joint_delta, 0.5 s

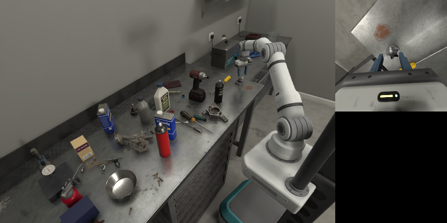R joints 35 51 60 -4 71 -12, 613 -409 98, -6 -4 -100, 38 92 -6, 45. Torso joints 526. Base. Camera -107 782 853, 65 -41 -64, -60 -79 -10

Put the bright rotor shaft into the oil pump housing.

R502518523499458497500
